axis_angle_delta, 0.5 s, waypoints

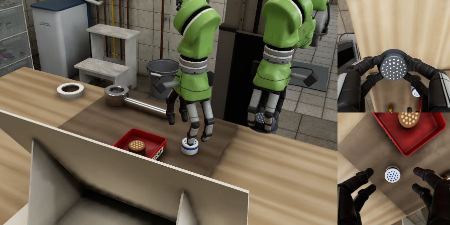R 539 43 936, 0 -1 -100, -55 -83 0, 75, tips 19 -45 146, 18 45 147, -18 45 147, -18 -45 147. L 442 193 963, 0 0 -100, 100 -1 0, 36, tips 19 26 146, 18 -26 146, -18 -26 146, -18 26 146. Base. Camera 1170 334 1383, -76 -41 -51, -50 87 4

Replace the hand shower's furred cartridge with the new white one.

right position: -0.2 0.2 -0.4; rotation: 0.86 0.30 -0.42 0.5; gripper: 7.4; index: 0.0 0.0 0.0; middle: 0.0 0.0 0.0; ring: 0.0 0.0 0.0
left position: 0.0 -0.1 0.0; rotation: -0.15 0.99 0.04 0.8; gripper: 2.1; thumb: -0.1 -0.8 -0.2; index: 0.2 1.1 -0.3; middle: 0.2 1.1 -0.3; ring: 0.2 -1.1 -0.3
base: 0.0 0.0 0.0
